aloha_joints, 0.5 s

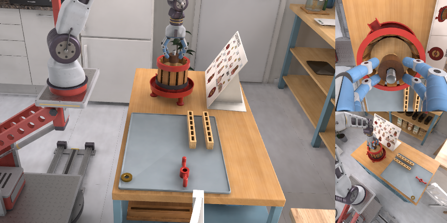R joints -22 22 110 0 48 22, 695 190 229, 0 0 -100, 100 0 0, 43, tips 19 -30 146, 18 30 146, -18 30 146, -18 -30 146. Torso joints 503. Base. Camera 645 -1350 859, 2 85 -53, 100 1 5
[-0.388, 0.384, 1.917, 0.000, 0.844, 0.384, 0.34, 0.019, -0.030, 0.146, 0.018, 0.030, 0.146, -0.018, 0.030, 0.146, -0.018, -0.030, 0.146, 0.503, 0.000, 0.000, 0.000]

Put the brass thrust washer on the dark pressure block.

[-0.308, 0.252, 1.957, -0.067, 0.946, 0.344, 0.44, 0.019, -0.036, 0.146, 0.018, 0.036, 0.146, -0.018, 0.036, 0.146, -0.018, -0.035, 0.146, 0.503, 0.000, 0.000, 0.000]
